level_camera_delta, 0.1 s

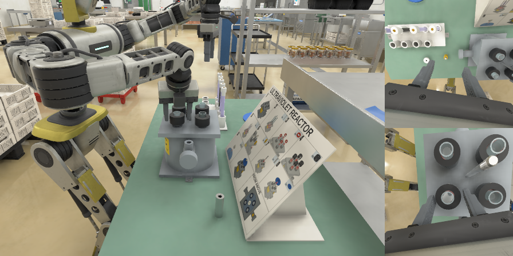R -45 323 716, -6 94 34, 99 0 16, 57. L 65 191 979, 0 100 0, -28 0 -96, 58. Base. Camera 523, 0 45 89, 100 -1 0

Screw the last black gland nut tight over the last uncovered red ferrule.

R502500501500444500500 L500500500
